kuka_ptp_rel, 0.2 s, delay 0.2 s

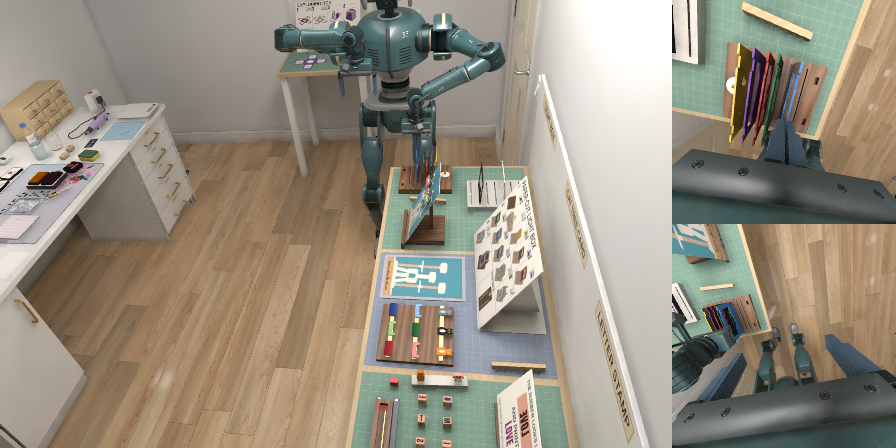R joints 117 30 -94 102 -65 95 -108, 407 -88 407, 0 0 -100, 0 -100 0, 110. L joints 97 34 -116 113 83 -67 80, 403 118 154, 5 0 -100, 0 -100 0, 2. Torso joints 477. Base. Camera 2141 245 1283, -73 -22 -65, -17 98 -13

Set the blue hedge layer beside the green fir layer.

R: PTP_REL {A1 -0.01, A2 -0.05, A3 -0.01, A4 -0.05, A5 0.00, A6 0.00, A7 -0.01}
L: PTP_REL {A1 -0.65, A2 -0.11, A3 -0.30, A4 -0.27, A5 -0.70, A6 0.45, A7 0.14}
L: GRIP(2.9)
